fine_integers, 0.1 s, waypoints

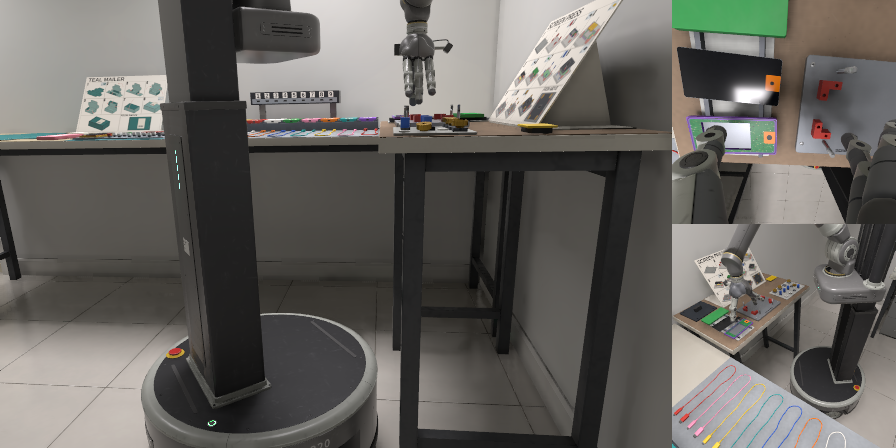R 550 46 924, -1 -2 -100, -59 -81 2, 152, tips 0 -91 176, 30 125 157, 0 90 178, -30 122 159. Base. Camera -380 -998 909, 51 82 -26, 85 -53 -2
55017,4587,92359,29618,-9700,-49,15230,0,-9066,17639,3034,12497,15678,0,9007,17795,-3034,12200,15943,0,0,0

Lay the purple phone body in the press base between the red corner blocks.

57711,11746,92359,29276,-10216,-63,15230,0,-9246,17629,3034,12395,15759,0,8979,17803,-3034,12599,15545,86,0,-2
